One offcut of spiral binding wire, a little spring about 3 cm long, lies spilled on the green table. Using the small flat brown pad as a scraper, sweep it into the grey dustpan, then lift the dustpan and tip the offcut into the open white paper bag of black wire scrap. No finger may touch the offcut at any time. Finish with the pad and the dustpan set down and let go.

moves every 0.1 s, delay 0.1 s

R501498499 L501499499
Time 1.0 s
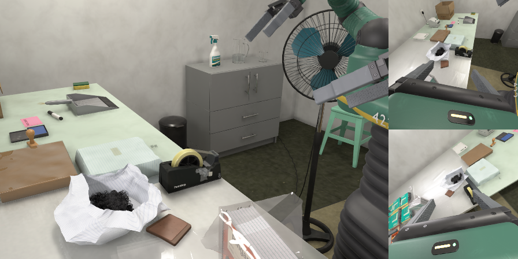C522 R542533489433567467476523594110e637525559 L561550395437556554575526561110e652457386

B501496502
B503484506
B506470511
R497502507 B509457516
B511449519
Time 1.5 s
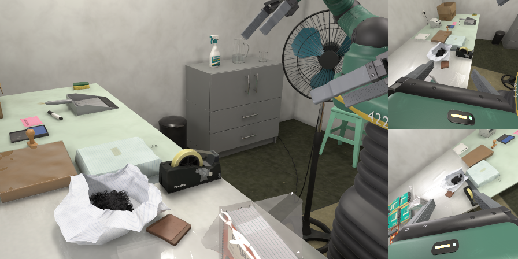C522 R538532491434567466474522594110e631525564 L559550397435555553573526563110e649457392

B512445521
B512446521
B511452518
B509463514
B506476510
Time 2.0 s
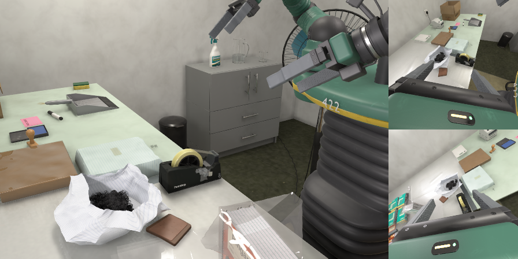C522 R516534513437567460467524591110e606525588 L545550421432556547569527568110e638457418

B502490505
hold
hold
hold
hold
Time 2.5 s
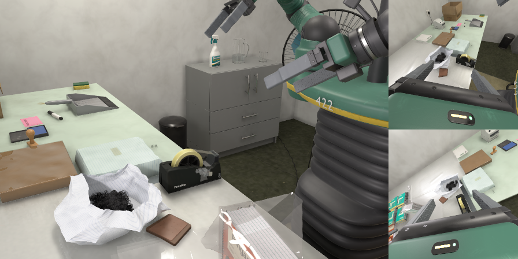C522 R515533511438567460465522591110e600523592 L545550419431555546567526569110e634457422

hold
hold
hold
hold
hold
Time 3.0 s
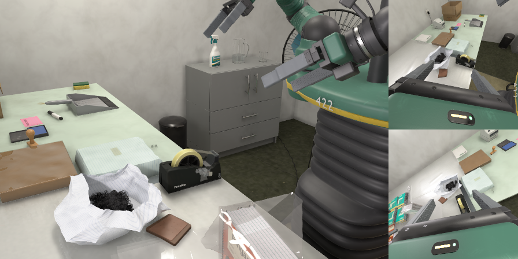C522 R513534513438567459466523591110e600525593 L543550422431556546568526569110e635457423

hold
R500501500503498501496 L495501498500499498500
R498505503506494503492 L487504499499498494500
R494510507511490505500 L476510500498496489500
R491514510516486506496 L466515499497494486500
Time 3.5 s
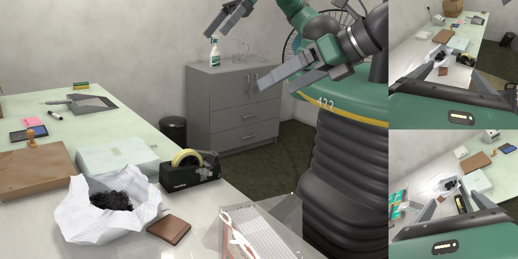C522 R513535513438567460459516590102e600526593 L540552421434560545568523570110e633457422

R489518511521481508500 L461522499496494485500
R488521512524478509495 L460530498496494486500
R488522513525478510500 L464538498497495489500
R489522513525477509496 L470544499498496492500
R490521513524477508500 L476549499499497494500
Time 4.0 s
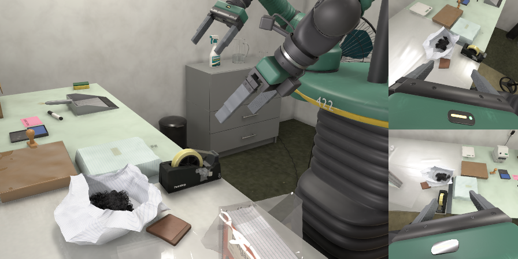C522 R506547520440573466430474567089e594533593 L520568421448577536565510575110e613461416

R490521514524476508496 L478551498499497495497
R489521514524476508500 L478552498498497496500
R489521514524476508496 L478552499498497496500
R489521514524475507500 L478552499499498496500
R490521514524475506496 L478551499499498496500
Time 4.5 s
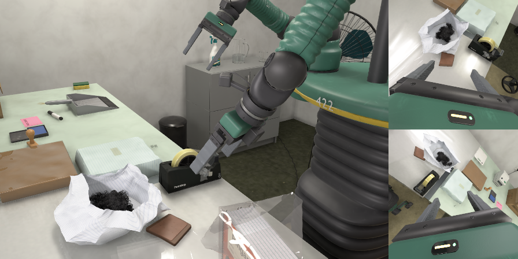C522 R499559528443578473418444513081e591539593 L507596420454583532563505578107e587476410

R490521513523474505500 L478551499499498496500
R490521514523474505496 L478550499498498496500
R490521514523474505500e494505499 L480546499498498496500
R489521514522474504496e492505499 L483539499499498497500
R489521514522473504500 L489528498499498498500
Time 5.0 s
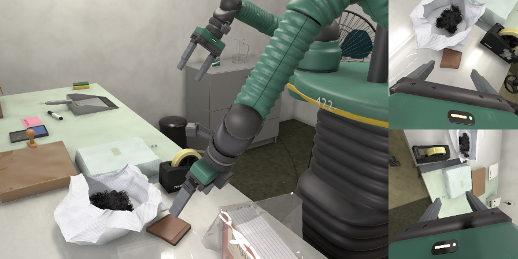C522 R493572536447582480433445450069e589542593 L495623420461587529561500580107e569498411

R490521514522473503495 L494517498
R491520514522473503500 L498506499
R490520514521472503496
R490521514521472502500e489499498 L501498499500500500500
R489520513521473501500e489500499 L501499499
